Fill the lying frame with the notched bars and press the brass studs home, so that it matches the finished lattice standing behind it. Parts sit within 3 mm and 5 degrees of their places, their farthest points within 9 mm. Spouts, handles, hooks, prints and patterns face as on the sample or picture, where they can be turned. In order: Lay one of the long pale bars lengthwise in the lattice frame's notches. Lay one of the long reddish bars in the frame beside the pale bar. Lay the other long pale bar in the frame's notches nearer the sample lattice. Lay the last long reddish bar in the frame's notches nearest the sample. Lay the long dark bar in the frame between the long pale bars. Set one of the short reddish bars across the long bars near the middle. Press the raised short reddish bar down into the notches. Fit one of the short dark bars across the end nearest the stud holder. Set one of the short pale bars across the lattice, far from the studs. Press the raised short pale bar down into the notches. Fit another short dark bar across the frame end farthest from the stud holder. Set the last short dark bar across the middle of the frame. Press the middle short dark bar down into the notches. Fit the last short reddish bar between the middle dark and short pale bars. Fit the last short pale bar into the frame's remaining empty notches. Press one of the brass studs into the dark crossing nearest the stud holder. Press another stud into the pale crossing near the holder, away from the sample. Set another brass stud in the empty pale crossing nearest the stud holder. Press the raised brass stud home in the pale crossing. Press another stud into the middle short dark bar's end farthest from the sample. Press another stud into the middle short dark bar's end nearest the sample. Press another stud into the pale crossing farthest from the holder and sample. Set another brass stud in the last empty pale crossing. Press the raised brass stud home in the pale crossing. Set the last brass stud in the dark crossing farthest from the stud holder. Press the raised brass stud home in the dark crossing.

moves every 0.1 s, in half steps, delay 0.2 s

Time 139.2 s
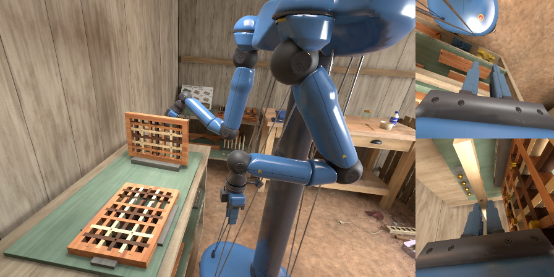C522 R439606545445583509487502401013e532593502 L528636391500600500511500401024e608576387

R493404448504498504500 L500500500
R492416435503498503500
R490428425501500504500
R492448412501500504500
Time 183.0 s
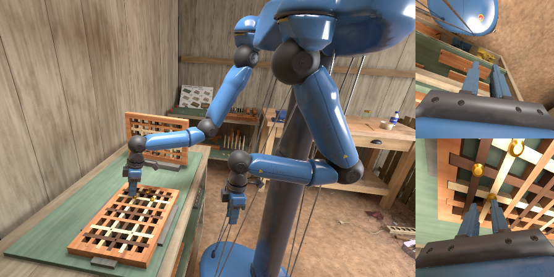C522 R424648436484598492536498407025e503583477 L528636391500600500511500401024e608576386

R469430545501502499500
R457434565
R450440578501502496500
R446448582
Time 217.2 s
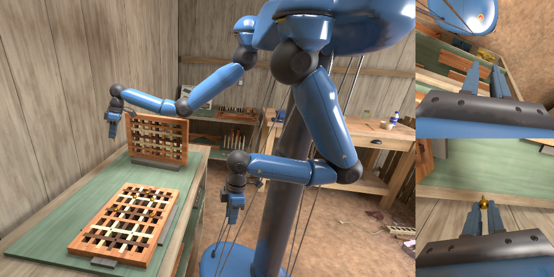C522 R385606488480597491522495403016e475565495 L528636391500600500511500401024e608576386

R551526404499490501500
R550526405499488501500
R550528405500488503500
R550528405500490503500
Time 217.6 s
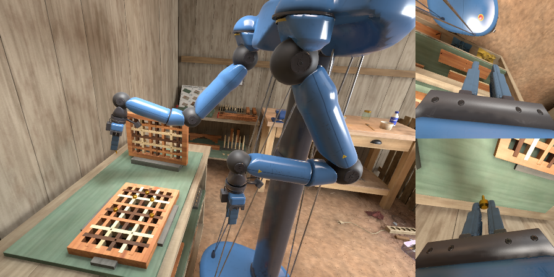C522 R396612467479597489530496405016e485573487 L528636391500600500511500401024e608576386

R550526405499490504500
R550526405499488504500
R551528404499488504500
R550528405497490503500
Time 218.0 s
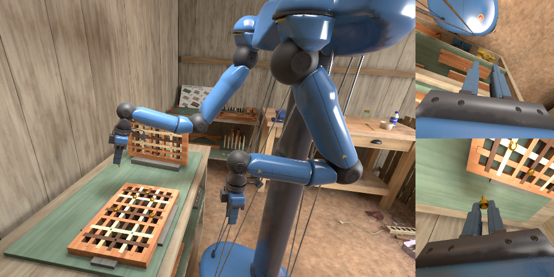C522 R407618446477597487538497407016e494578479 L528636391500600500511500401024e608576386

R550530405497490503500
R551532407499490504500
R550532408500490503500
R550532408500488503500
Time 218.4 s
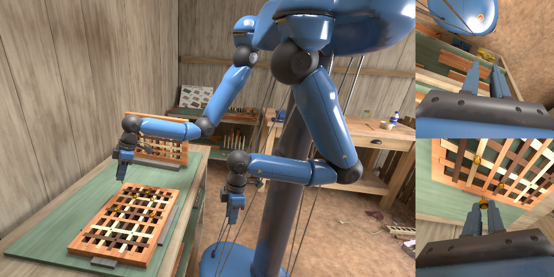C522 R418625425476596484545497411016e501580473 L528636391500600500511500401024e608576386

R551534407499488504500
R550536408499490504500
R547534411499490504500
R543530418499490504500
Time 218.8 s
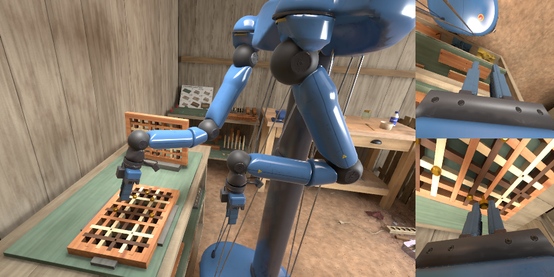C522 R429632404474595483553499415016e505580466 L528636391500600500511500401024e608576386

R534524438500494503500
R524516459500496503500
R511508480
hold
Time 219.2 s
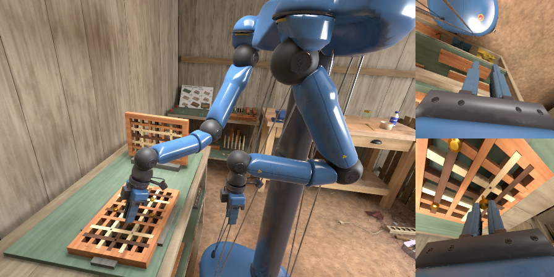C522 R438639387473594481558500418016e507577458 L528636391500600500511500401024e608576386

hold
hold
hold
hold
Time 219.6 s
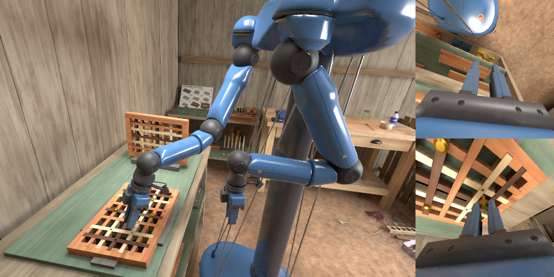C522 R439640384472594480559501419016e508577456 L528636391500600500511500401024e608576386

R503510500
R503518500
R500518500
R500516500
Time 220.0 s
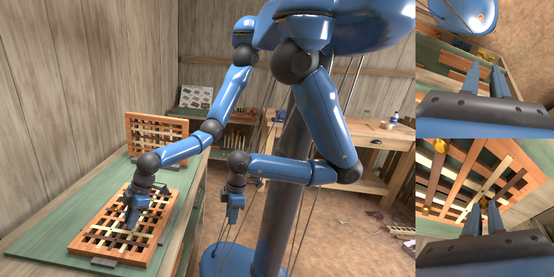C522 R440642385472594481559501419016e508577456 L528636391500600500511500401024e608576386

R500516500
R500514500
R500508500
hold
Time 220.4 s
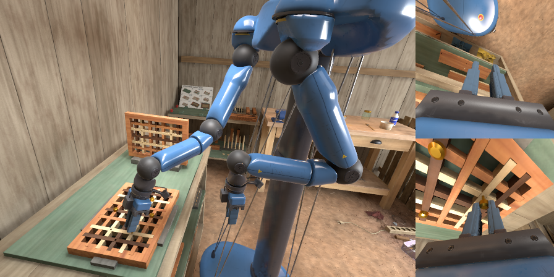C522 R440646384472594480559501419016e507576456 L528636391500600500511500401024e608576386

hold
R500508500
R500518500
R501524501
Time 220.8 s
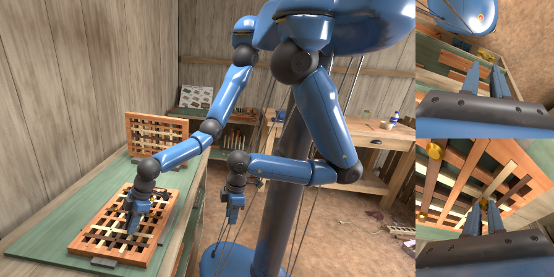C522 R440647384472594480559501419016e507576456 L528636391500600500511500401024e608576386

R501526501
R503528500
R503534500
R503534500
